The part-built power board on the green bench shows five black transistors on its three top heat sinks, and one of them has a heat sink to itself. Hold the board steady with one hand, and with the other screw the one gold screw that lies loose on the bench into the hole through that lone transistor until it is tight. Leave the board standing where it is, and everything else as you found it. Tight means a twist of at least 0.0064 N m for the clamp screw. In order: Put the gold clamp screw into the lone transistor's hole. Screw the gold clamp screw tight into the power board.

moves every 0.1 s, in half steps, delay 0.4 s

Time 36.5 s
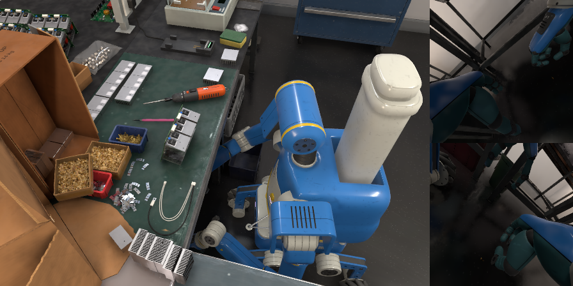C550 R460860437500600500455500411005t517532606i518561608m507543574e533806510 L470840393500600500600500492085t515503624i521403626m504403626e558821344

hold
R500498500
hold
B494501499
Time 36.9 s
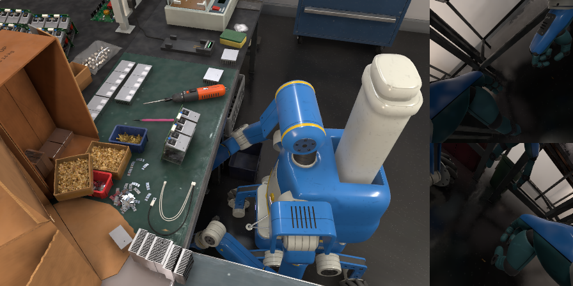C550 R461860437500600500455500411005t517532606i518561608m507543574e532804512 L470840393500600500600500492085t515503624i521403626m504403626e558821344

B480503498
B465506497
B456508497
B454508496
B459506496
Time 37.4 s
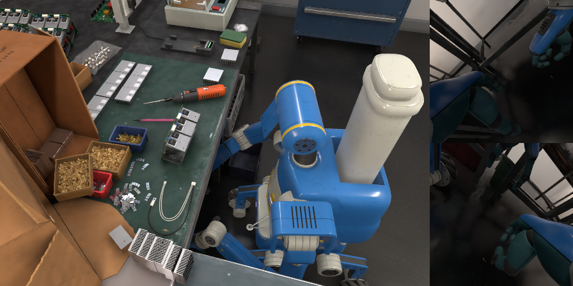C550 R463861437501600500455501411005t517532606i518561608m507543574e532804511 L472840393500600500600500492085t515503624i521403626m504403626e558821344

B472504498
B487501497
B488498487
B477494471
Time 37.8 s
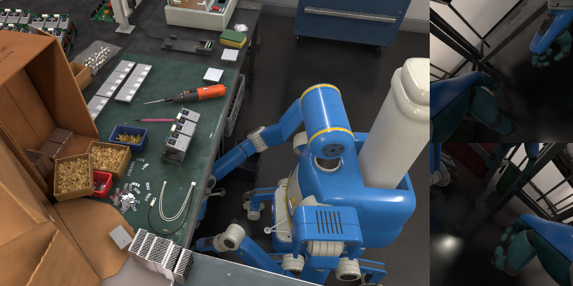C550 R483860433500600500454500411005t517532606i518561608m507543574e555804507 L492840389500600500600500491085t515503624i521403626m504403626e578821339

B465492457
B461491452
B467492460
B481495476
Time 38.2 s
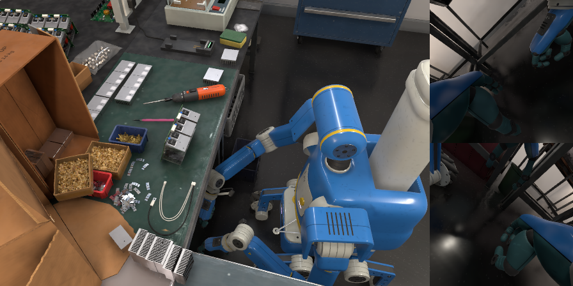C550 R489861436501600501451501413005t517532606i518561608m507543574e561804507 L497841391500600500599500488085t515503624i521403626m504403626e582821339

hold
hold
hold
hold
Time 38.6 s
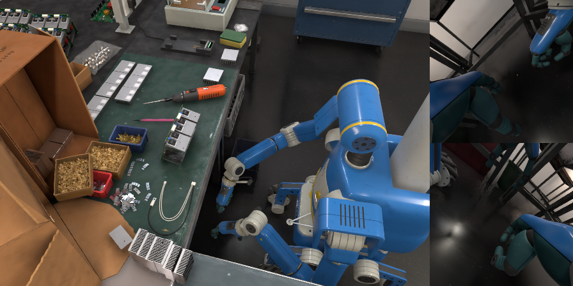C550 R509860453500600500441500419005t517532606i518561608m507543574e592804514 L511840408500600500597500475085t515503624i521403626m504403626e589821345

R492506495502498506500 L484510503500506500500
R483514489505496510500 L467524509500514500500
R477522486509494515500 L453538512500520500500
R471526484509492517500 L443544515500524500500
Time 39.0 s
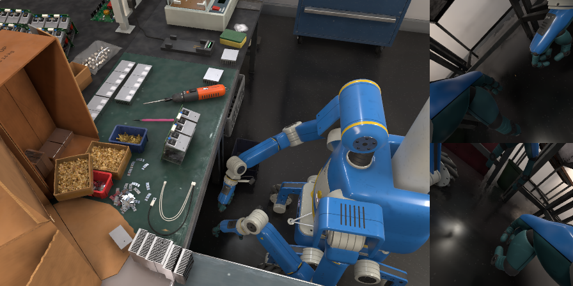C550 R509861453500600500441500420005t517532606i518561608m507543574e592804514 L511840408500600500597500475085t515503624i521403626m504403626e589821345

R468530481510492519500 L437548515500526500500
R468530481512492521500 L437548515502526502500
R470530480512492521500 L437548515502526502500
R468530483512492519500 L437550517502528502500
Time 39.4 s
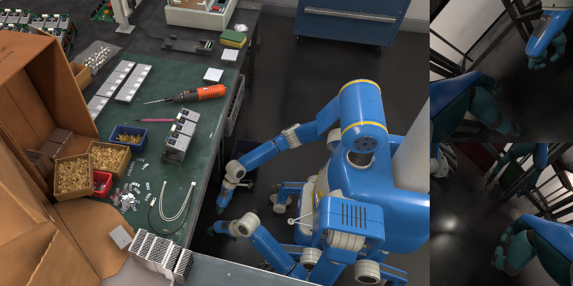C550 R505865451492600505443500418005t517532606i518561608m507543574e590805512 L503847410500600500593499464085t515503624i521403626m504403626e584820345

R468530483510492519500 L437548517502526500500
R468530481510492521500 L437548517500526500500
R468532483510492521500 L437548517500528502500
R470532482512492519500 L437548517502526502500
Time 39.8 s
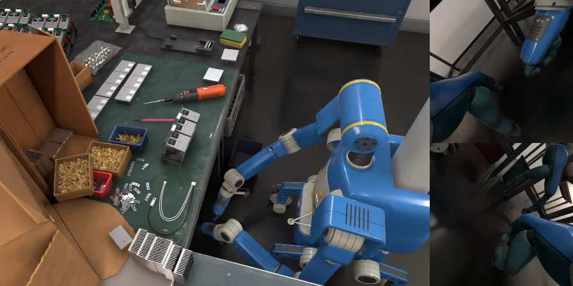C550 R497872447478597512449499414005t517532606i518561608m507543574e587807506 L490858414500600500585500447085t515503624i521403626m504403626e572818344

R468530483512492519500 L437548515502526500500
R468528483510494519500 L439546515500526500500
R475524486507494515500 L451536512500520502500
R483518489507496511500 L465526509500514502500
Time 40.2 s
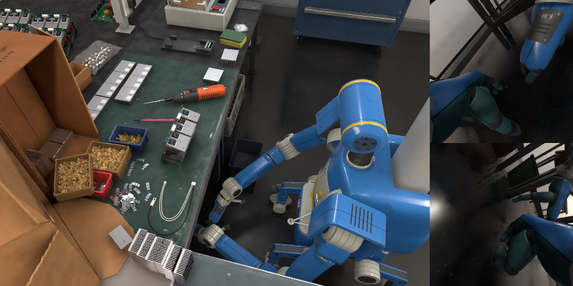C550 R490879444463591518454499411005t517532606i518561608m507543574e583808499 L476869417500600500572500431085t515503624i521403626m504403626e558813347

R492506495505498508500 L482512505500508502500
hold
L500498500
hold
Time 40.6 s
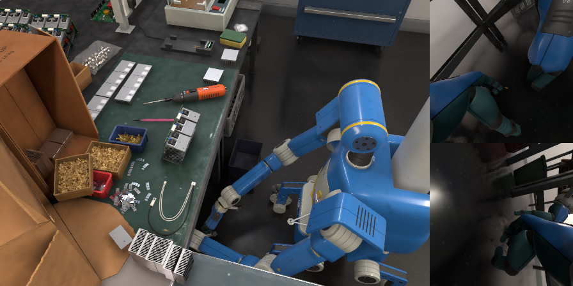C550 R483885441452585522459500409005t517532606i518561608m507543574e579808491 L465879420500600500560500420085t515503624i521403626m504403626e544805356

hold
B501501499
R500498500 B509503499
B522508500
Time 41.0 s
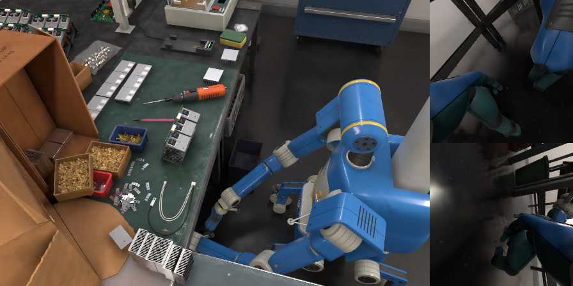C550 R483886440450584523459500409005t517532606i518561608m507543574e579809489 L463880421500600500558500419085t515503624i521403626m504403626e541804360

B536514500
B545517499
B548517499
B542515500
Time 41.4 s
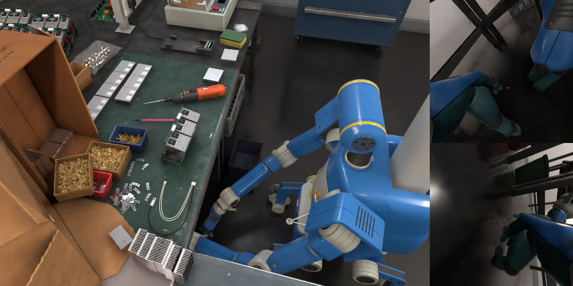C550 R480885440450584523459500409005t517532606i518561608m507543574e578809489 L460879421499600500558500419085t515503624i521403626m504403626e540804360

B530511500
B515506500
hold
hold
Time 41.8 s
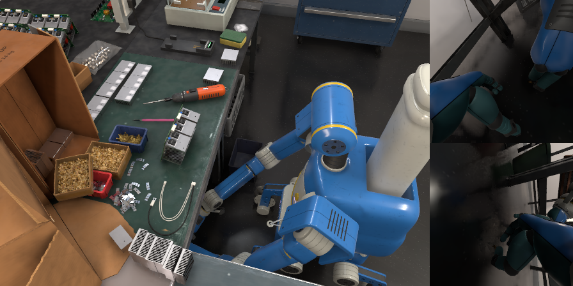C550 R460886438450584523459500409005t517532606i518561608m507543574e559809487 L440880419500600500558500419085t515503624i521403626m504403626e521804358

hold
hold
R498506498
R496514496
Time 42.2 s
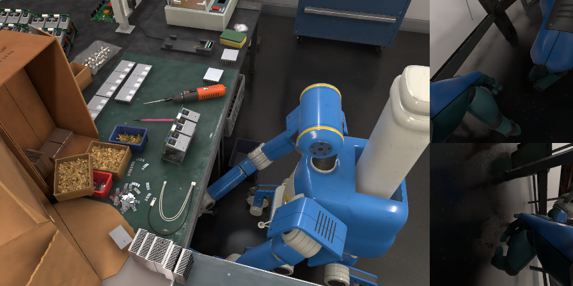C550 R454886438450584523459500409005t517532606i518561608m507543574e550809486 L434880419500600500558500419085t515503624i521403626m504403626e512804357

R496510496
R500502498
hold
hold
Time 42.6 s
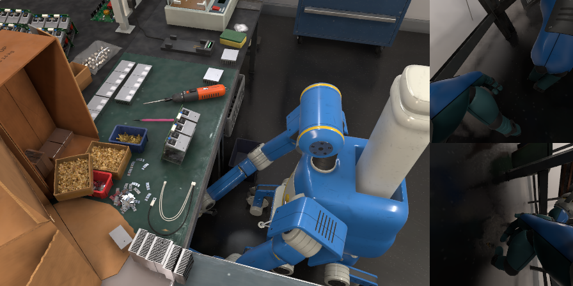C550 R453887437450584523459500409005t517532606i518561608m507543574e550808486 L434880418500600500558500419085t515503624i521403626m504403626e512804357

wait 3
R498502500
R498508500
R498512500
R498512502
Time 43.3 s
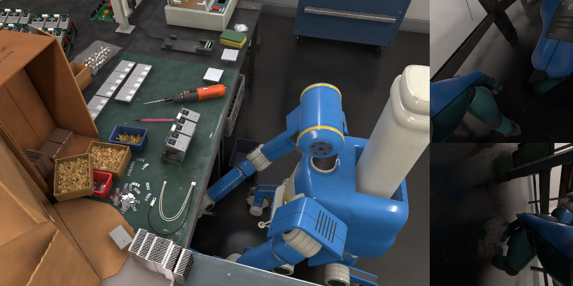C550 R453888437450584523459500409005t517532606i518561608m507543574e549808484 L434880418500600500558500419085t515503624i521403626m504403626e512804357

R498512500
R500510500
R500508500
R500504500
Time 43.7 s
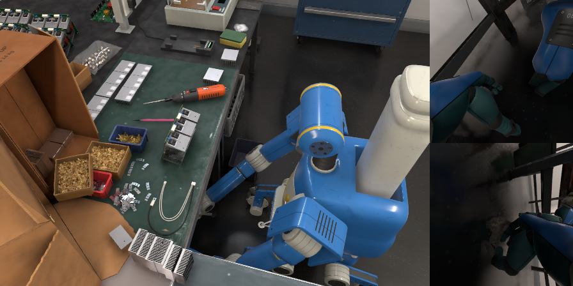C550 R453891437450584523459500409005t517532606i518561608m507543574e548808483 L434880418500600500558500419085t515503624i521403626m504403626e512804357

hold
hold
hold
hold
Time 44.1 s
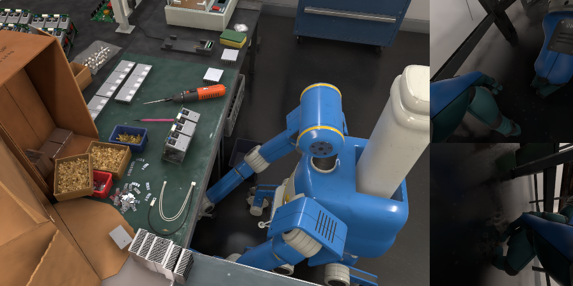C550 R452893437450584523459500409005t517532606i518561608m507543574e545807481 L434880418500600500558500419085t515503624i521403626m504403626e512804357

hold
hold
R500496502
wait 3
R500498500
R500500500
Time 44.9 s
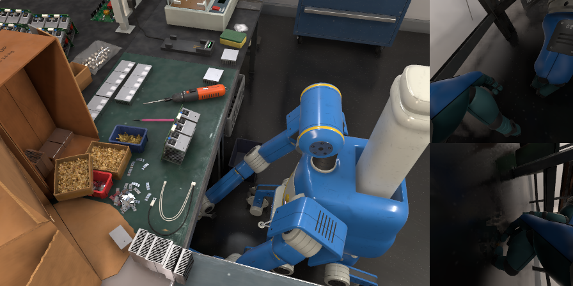C550 R452893438450584523459500409005t517532606i518561608m507543574e545807481 L434880418500600500558500419085t515503624i521403626m504403626e512804357

hold
R500500498
hold
R502500500i499501501
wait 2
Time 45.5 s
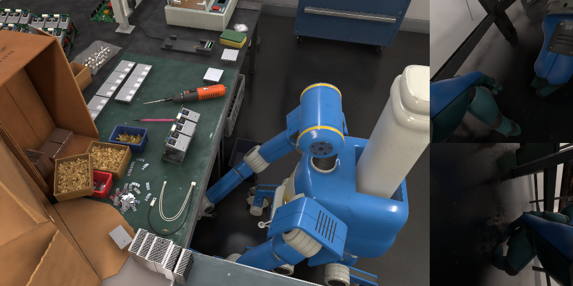C550 R452894438450584523459500409005t517532606i518561607m507543574e545806481 L434880418500600500558500419085t515503624i521403626m504403626e512804357

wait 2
Ri499502502
R506500500t501501501
hold
R506502500i499502501
R504502500
R504500500t500499500
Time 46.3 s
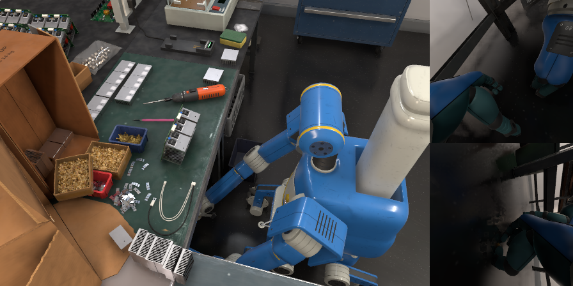C550 R452894438450584523459500409005t518532606i518561608m507543574e545806481 L434880418500600500558500419085t515503624i521403626m504403626e512804357

hold
hold
hold
hold
hold
